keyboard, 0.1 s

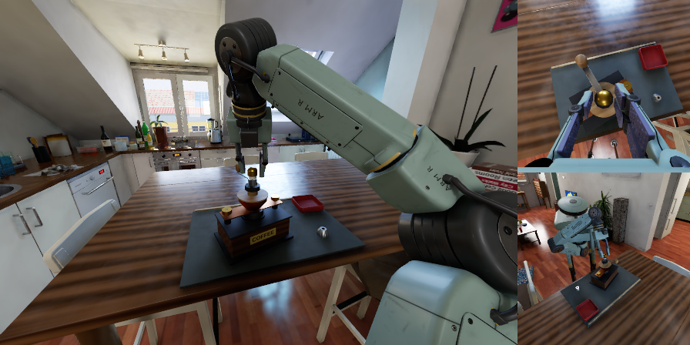R -17 127 418, 0 87 49, 100 0 -1, 36. Base. Head 13 19. Camera 352, 0 32 95, 100 0 0

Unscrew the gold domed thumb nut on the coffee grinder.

> w1 q2
